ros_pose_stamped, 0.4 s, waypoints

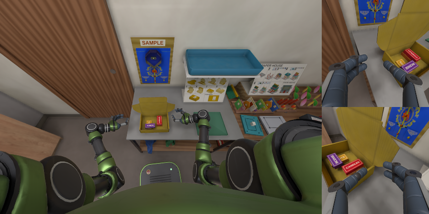R 521 -168 946, 70 53 -47, 68 -69 23, 36, tips 0 -27 145, 12 25 146, -12 26 146. L 520 245 950, 73 -48 -48, -54 -84 0, 36, tips 0 27 145, 12 -26 146, -12 -26 147. Base. Head -6 57. Camera 101 -7 1725, 54 -5 -84, -10 -99 0
right_pose: {position: {x: 0.5214, y: -0.1675, z: 0.9459}, orientation: {x: -0.769, y: -0.380, z: -0.504, w: 0.099}}
right_gripper: {position: 0.0359}
right_thumb: {thumb_x: 0.0000, thumb_y: -0.0271, thumb_z: 0.1452}
right_index: {index_x: 0.0115, index_y: 0.0254, index_z: 0.1463}
right_middle: {middle_x: -0.0115, middle_y: 0.0264, middle_z: 0.1465}
left_pose: {position: {x: 0.5198, y: 0.2450, z: 0.9502}, orientation: {x: 0.826, y: -0.243, z: 0.487, w: 0.145}}
left_gripper: {position: 0.0361}
left_thumb: {thumb_x: 0.0000, thumb_y: 0.0270, thumb_z: 0.1454}
left_index: {index_x: 0.0115, index_y: -0.0261, index_z: 0.1464}
left_middle: {middle_x: -0.0115, middle_y: -0.0262, middle_z: 0.1467}
base: {forward: 0.0000, left: 0.0000, turn_left: 0.000}
head: {pan: -0.100, tilt: 1.000}

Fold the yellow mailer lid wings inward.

right_pose: {position: {x: 0.5169, y: -0.1830, z: 0.9463}, orientation: {x: -0.817, y: -0.260, z: -0.493, w: 0.146}}
right_gripper: {position: 0.0362}
right_thumb: {thumb_x: 0.0000, thumb_y: -0.0274, thumb_z: 0.1452}
right_index: {index_x: 0.0115, index_y: 0.0247, index_z: 0.1459}
right_middle: {middle_x: -0.0115, middle_y: 0.0262, middle_z: 0.1465}
left_pose: {position: {x: 0.5448, y: 0.2038, z: 0.9475}, orientation: {x: 0.800, y: -0.310, z: 0.481, w: 0.184}}
left_thumb: {thumb_x: 0.0000, thumb_y: 0.0275, thumb_z: 0.1453}
left_index: {index_x: 0.0115, index_y: -0.0265, index_z: 0.1463}
left_middle: {middle_x: -0.0115, middle_y: -0.0265, middle_z: 0.1466}
base: {forward: 0.0000, left: 0.0001, turn_left: 0.000}
head: {pan: -0.098, tilt: 1.000}
